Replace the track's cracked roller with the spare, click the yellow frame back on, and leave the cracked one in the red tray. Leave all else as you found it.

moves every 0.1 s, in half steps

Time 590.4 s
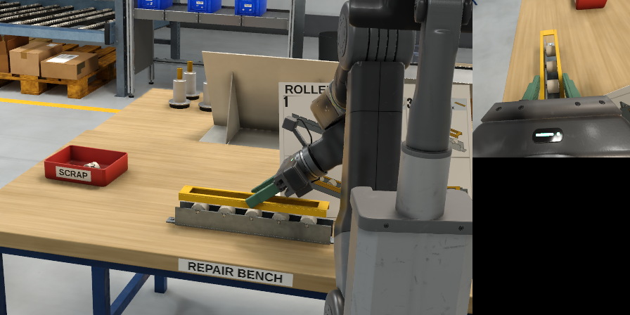C518 R512647618423561517522500597044e554549538

hold
hold
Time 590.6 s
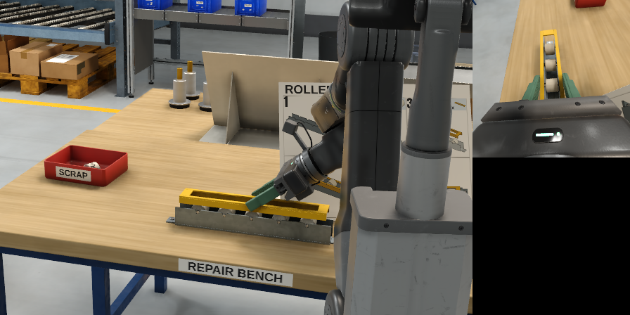C518 R512649619423561518523500597044e554549539

hold
hold
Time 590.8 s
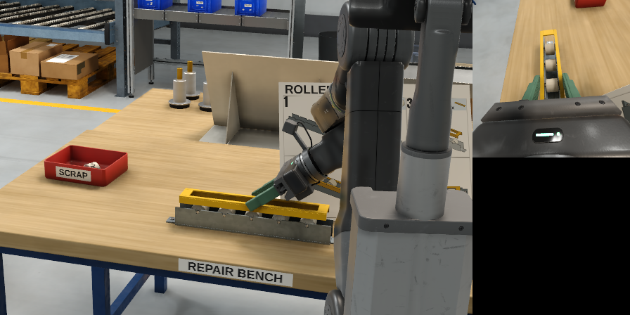C518 R512649619423561518523500597044e553549539

R500510500
R500520500
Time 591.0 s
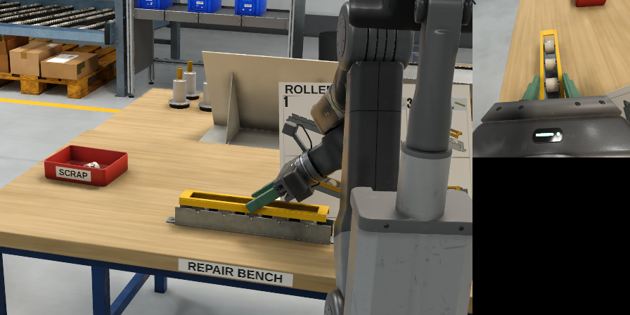C518 R512650619423562518523500597044e553549540

R502524499
R501520497
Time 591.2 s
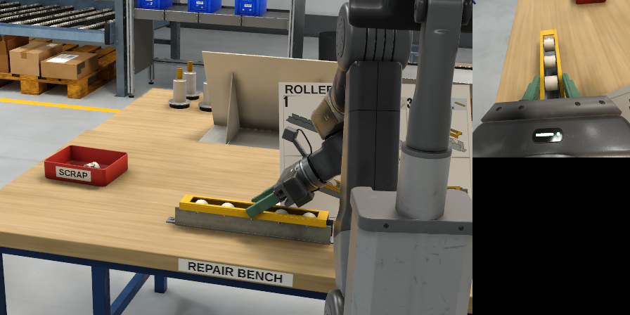C518 R512653619423561518523500597044e553550542

R501516497
R499510498
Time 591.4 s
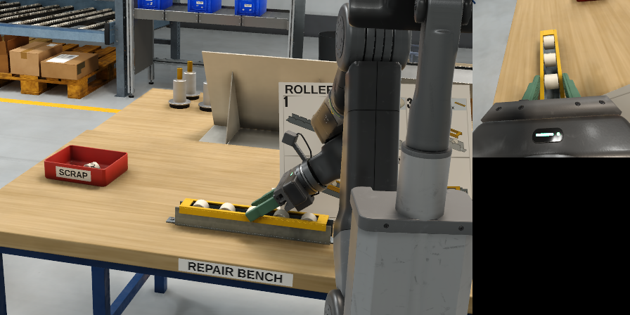C518 R512655619423561518523500597044e553551543

R500508500
R500508500
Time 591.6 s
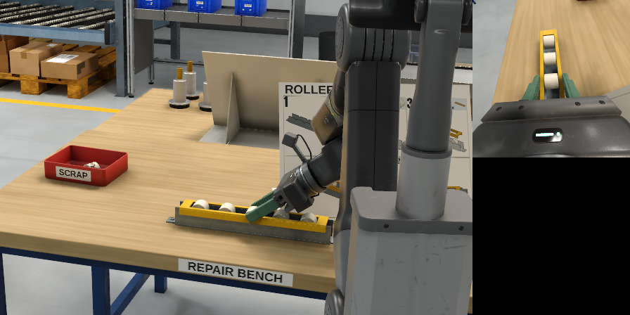C518 R512656619423561518523500597044e553551544

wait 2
R500502500
R502500499
R504498498
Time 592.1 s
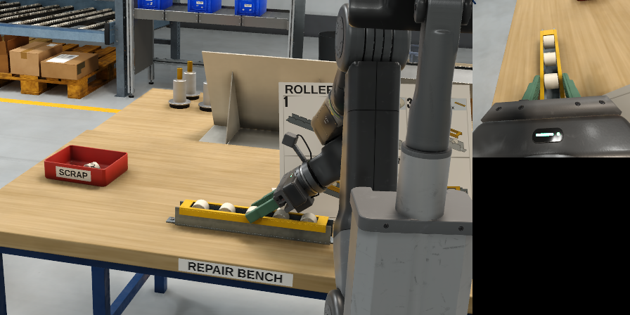C518 R512656619423561518523500597044e553551544

R507498497
hold
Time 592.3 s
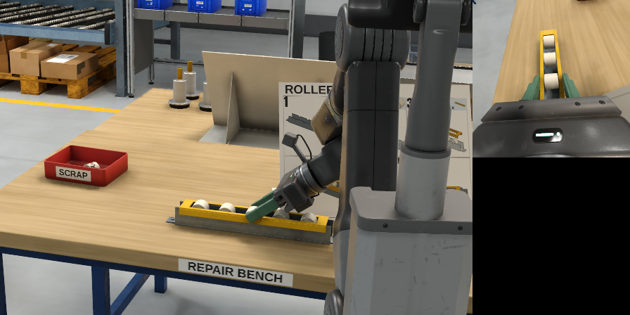C518 R512656619423561518523500597044e553551544

hold
R504498498
R500498500500500500522
hold
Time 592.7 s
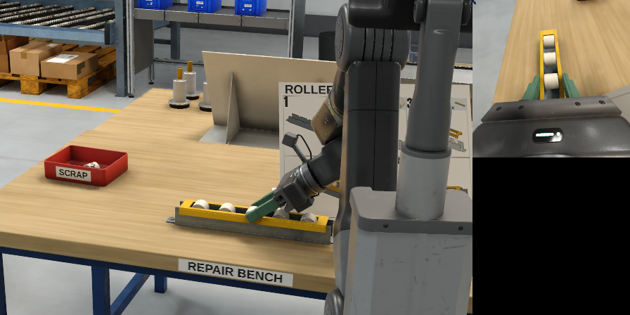C518 R512656619423561518523500597044e553551544

R500498500
hold
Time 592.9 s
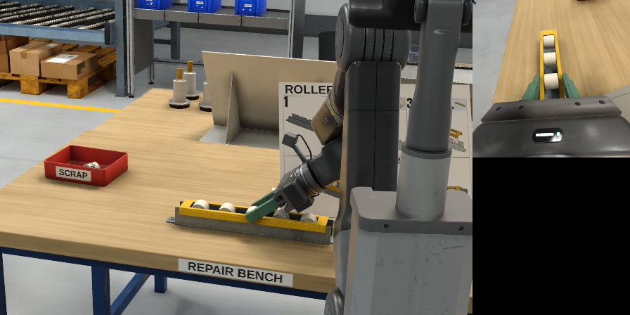C518 R512656619423561518523500597044e553551544

hold
hold
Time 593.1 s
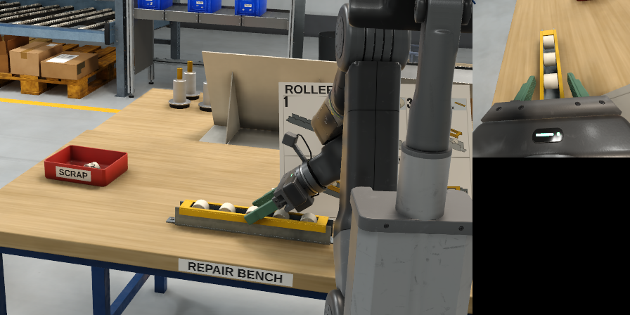C518 R512655619423561518523500597066e553551544

hold
hold
R499496498
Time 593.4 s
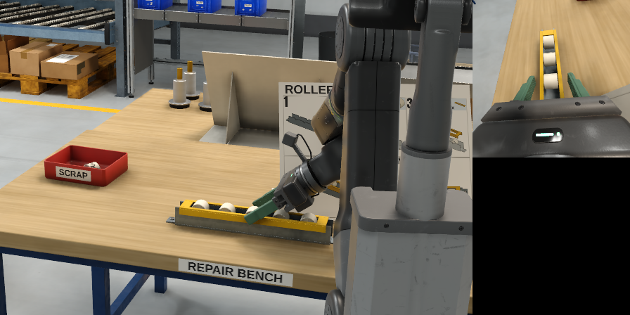C518 R512655619423561518523500597066e553551544

R499480498
R501460497502500499540
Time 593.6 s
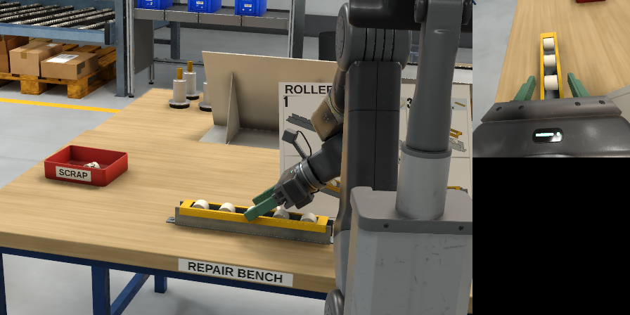C518 R512654619423561518523500597066e553550543

R505442491502500499540
R510430482500500500540
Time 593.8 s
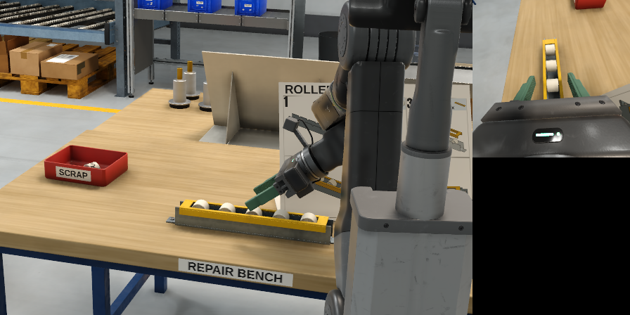C518 R513648618423562518523500597066e554549537

R519426469500500500540
R528430455500500500536
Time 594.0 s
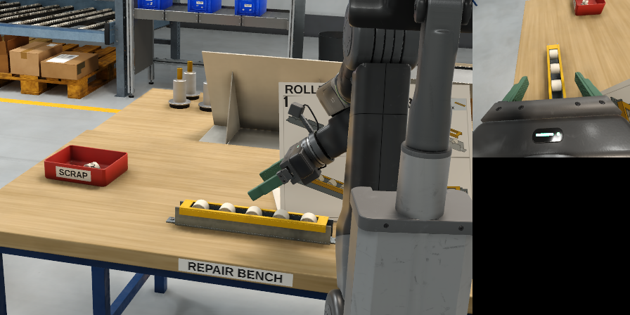C518 R515640615423562518523500597096e554547529

R531436448
R530444451
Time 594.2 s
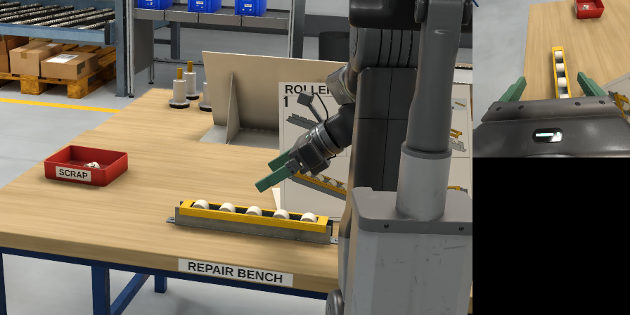C518 R519631608423561518523500597108e555545520

R522458461
R515472476
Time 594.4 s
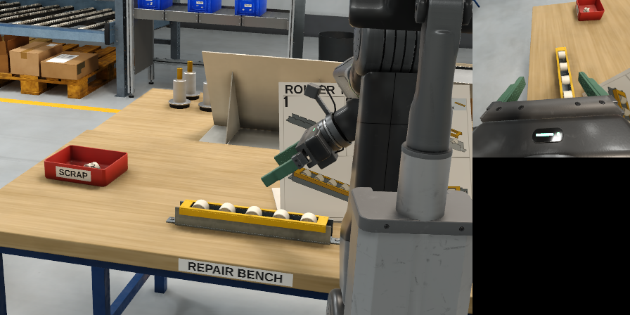C518 R521627605423562519523500597110e555545513

R508486488
hold
